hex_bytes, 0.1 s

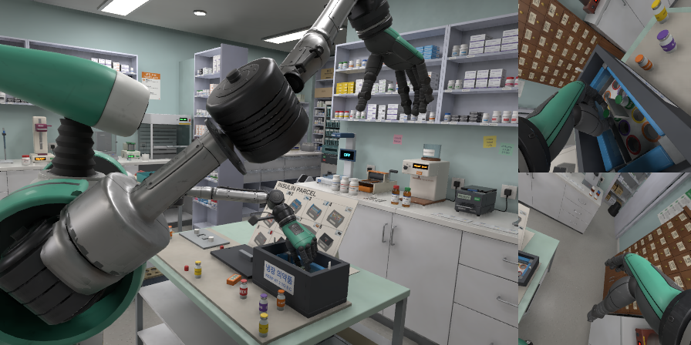R 238 -33 669, 0 100 0, 93 0 38, 96, tips 15 -12 123, 21 106 124, 4 106 125, -13 107 122, -28 104 102. L 150 438 1015, 25 96 10, -50 4 87, 11, tips 15 -28 124, 15 -66 126, 6 -42 72, -10 -40 64, -21 -39 59. Base. Camera 523, 1 15 99, 100 -4 0

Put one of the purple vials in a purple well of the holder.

8008008008008008000008008008008008008008008008008008008008008008007F77FF7ED800800800E248008008008008008008008008008007F380C800800800800800800
